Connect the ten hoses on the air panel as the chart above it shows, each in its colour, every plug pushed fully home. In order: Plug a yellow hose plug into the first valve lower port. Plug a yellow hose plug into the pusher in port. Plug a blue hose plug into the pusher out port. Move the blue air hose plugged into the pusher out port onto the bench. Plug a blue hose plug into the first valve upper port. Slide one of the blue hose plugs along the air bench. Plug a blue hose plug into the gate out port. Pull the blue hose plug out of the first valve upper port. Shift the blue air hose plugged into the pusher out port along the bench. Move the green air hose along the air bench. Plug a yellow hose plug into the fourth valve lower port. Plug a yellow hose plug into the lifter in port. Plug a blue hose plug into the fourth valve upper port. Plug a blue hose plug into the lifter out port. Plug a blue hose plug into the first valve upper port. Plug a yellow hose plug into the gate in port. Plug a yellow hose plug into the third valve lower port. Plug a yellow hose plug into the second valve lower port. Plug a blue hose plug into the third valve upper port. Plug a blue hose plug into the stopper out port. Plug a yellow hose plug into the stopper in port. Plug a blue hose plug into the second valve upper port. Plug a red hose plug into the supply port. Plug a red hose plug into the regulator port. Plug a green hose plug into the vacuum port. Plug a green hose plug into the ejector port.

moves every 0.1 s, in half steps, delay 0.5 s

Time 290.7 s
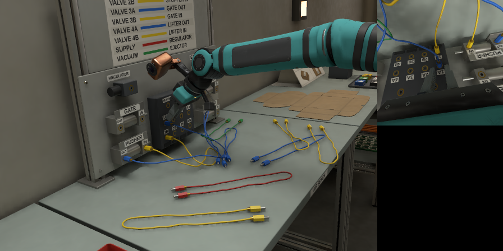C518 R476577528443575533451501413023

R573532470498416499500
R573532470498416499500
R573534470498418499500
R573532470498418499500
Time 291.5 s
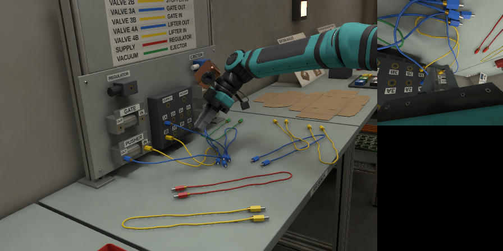C518 R498586519438575475539501408023

R527534490499452497500
R513524494499470497500
R505514497
hold
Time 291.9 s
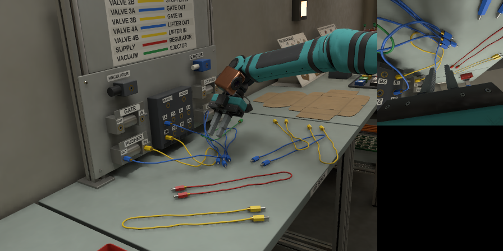C518 R511593514458574447579501439023

hold
hold
hold
hold
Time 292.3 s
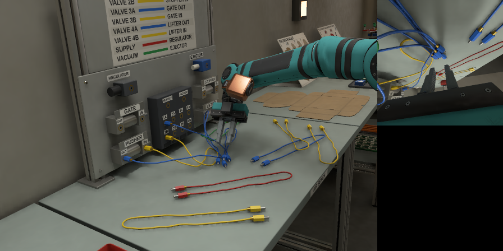C518 R515598512473574438592501461023

hold
R502506494500498500497
R501514492
R498528487503498499500
R498534487
R500534487
R500526494
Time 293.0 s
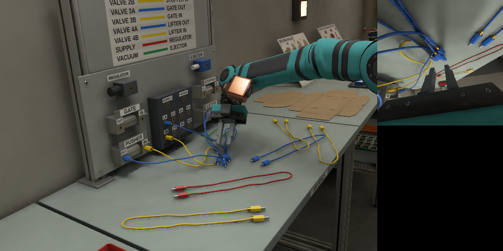C518 R515599512475574437593500463023

R501518496
R501512498
R503508499
hold
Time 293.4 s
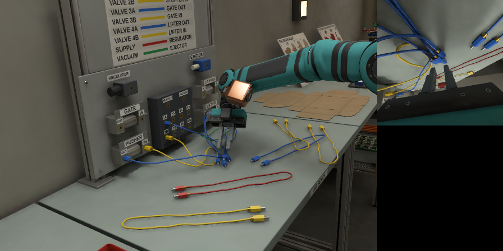C518 R515604510476574438593500464020

hold
R503498499500500500480
hold
hold
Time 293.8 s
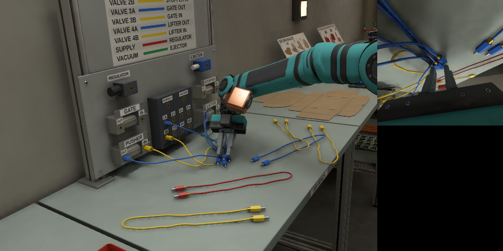C518 R515607510476574438593500464020

hold
hold
hold
R498482493
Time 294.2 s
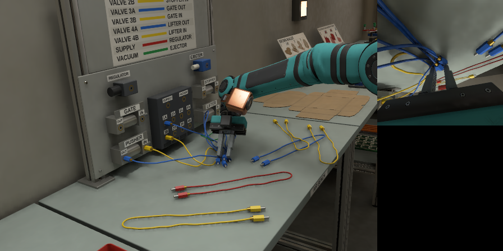C518 R515608510476574438593500464013

R492468485501502503500
R475452462501506503500
R456446437502510501500
R429452409503514499500
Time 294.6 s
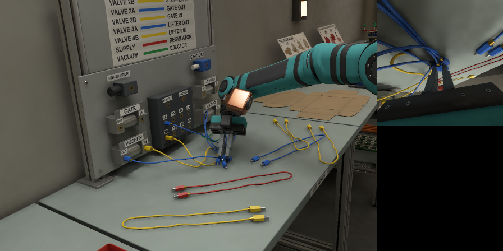C518 R515608510476574438593500464012

R407458393503518499500
R391470385502522501500
R382480387504522501500
R376488391504522501500
